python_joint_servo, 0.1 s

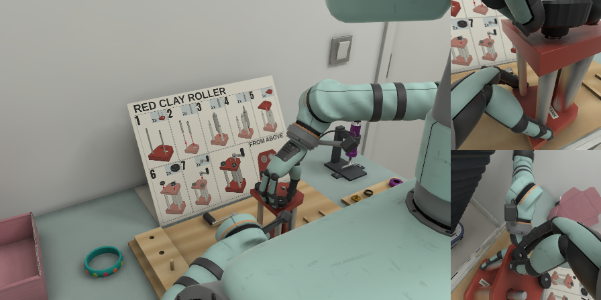R joints 58 71 -57 114 126 -68 -25, 398 -173 162, 0 0 -100, 1 100 0, 21, tips 14 20 105, 18 54 106, 4 53 106. L joints 38 3 -56 85 21 -60 107, 435 -175 36, -1 -68 -74, -100 -1 2, 76, tips 15 6 104, 19 -81 107, 5 -84 107. Torso joints 322. Base. Camera -91 240 614, 76 -45 -48, -51 -86 0
right.servo_j([1.009, 1.236, -1.001, 1.983, 2.192, -1.179, -0.430])
right.gripper.move(0.021)
right.move_thumb(0.014, 0.020, 0.105)
right.move_index(0.018, 0.054, 0.106)
right.move_middle(0.004, 0.053, 0.106)
left.servo_j([0.665, 0.060, -0.974, 1.487, 0.372, -1.052, 1.862])
left.gripper.move(0.076)
left.move_thumb(0.015, 0.006, 0.104)
left.move_index(0.019, -0.081, 0.107)
left.move_middle(0.005, -0.084, 0.107)
torso.move(0.322)
base.move(0.000, 0.000, 0.000)

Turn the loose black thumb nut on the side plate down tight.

right.servo_j([1.005, 1.262, -1.011, 2.025, 2.101, -1.106, -0.309])
right.gripper.move(0.006)
right.move_thumb(0.013, 0.028, 0.104)
right.move_index(0.018, 0.050, 0.105)
right.move_middle(0.004, 0.052, 0.105)
left.servo_j([0.662, 0.058, -0.982, 1.481, 0.345, -1.047, 1.862])
left.gripper.move(0.061)
left.move_thumb(0.007, -0.040, 0.099)
left.move_index(0.018, -0.063, 0.109)
left.move_middle(0.005, -0.067, 0.106)
